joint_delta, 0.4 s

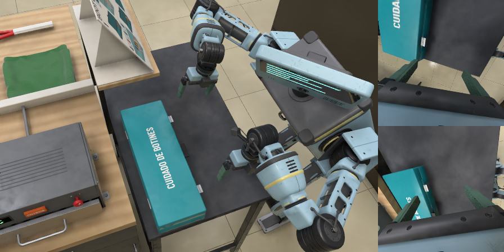R joints 143 56 -83 128 98 -97 -15, 435 -229 162, 26 -1 -97, -96 2 -26, 110. L joints 137 39 -76 124 96 -101 -6, 439 141 164, 26 -1 -96, -96 2 -26, 109. Torso joints 306. Base. Camera 843 583 1278, -25 -50 -83, -92 38 5

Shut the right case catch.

done
